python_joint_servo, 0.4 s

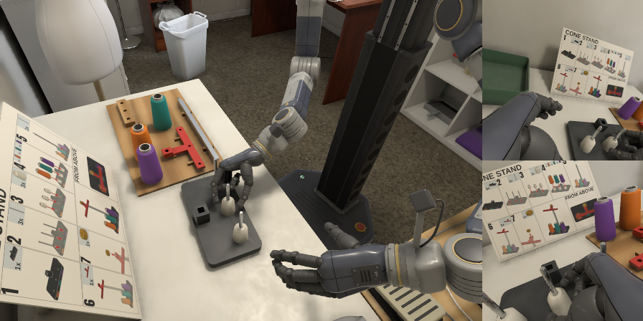R joints -55 21 19 71 -55 -48 123, 574 75 50, 59 52 -62, 66 -75 0, 26, tips 16 19 124, 16 75 125, 6 43 67, -10 42 59, -22 40 54. L joints 65 65 -80 58 126 -62 -14, 573 298 170, -9 -82 -57, -99 11 0, 96, tips 15 12 123, 21 -106 124, 4 -106 125, -13 -107 122, -28 -104 102. Torso joints 608. Base. Camera 843 442 663, -44 -53 -72, -79 61 3
right.servo_j([-0.965, 0.368, 0.339, 1.239, -0.959, -0.844, 2.149])
right.gripper.move(0.026)
right.move_thumb(0.016, 0.019, 0.124)
right.move_index(0.016, 0.075, 0.125)
right.move_middle(0.006, 0.043, 0.067)
right.move_ring(-0.010, 0.042, 0.059)
right.move_little(-0.022, 0.040, 0.054)
left.servo_j([1.132, 1.133, -1.403, 1.012, 2.199, -1.079, -0.249])
left.gripper.move(0.096)
left.move_thumb(0.015, 0.012, 0.123)
left.move_index(0.021, -0.106, 0.124)
left.move_middle(0.004, -0.106, 0.125)
left.move_ring(-0.013, -0.107, 0.122)
left.move_little(-0.028, -0.104, 0.102)
torso.move(0.608)
base.move(0.000, 0.000, 0.000)

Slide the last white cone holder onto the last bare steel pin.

right.servo_j([-0.971, 0.360, 0.338, 1.294, -0.928, -0.875, 2.105])
right.gripper.move(0.027)
right.move_thumb(0.015, 0.017, 0.124)
right.move_index(0.016, 0.077, 0.125)
right.move_middle(0.006, 0.043, 0.073)
right.move_ring(-0.010, 0.041, 0.064)
right.move_little(-0.021, 0.039, 0.060)
left.servo_j([1.133, 1.132, -1.403, 1.013, 2.199, -1.079, -0.249])
